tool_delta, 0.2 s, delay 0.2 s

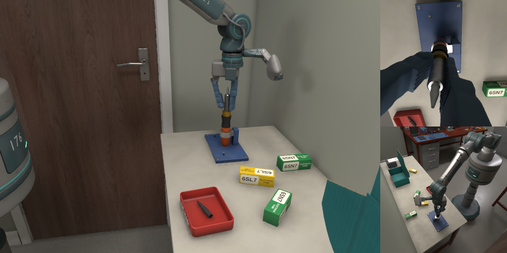R 126 319 843, 0 100 0, 98 0 -19, 16. Camera 478, 0 42 91, 100 1 0

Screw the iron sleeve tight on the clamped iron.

R495497501499499581484
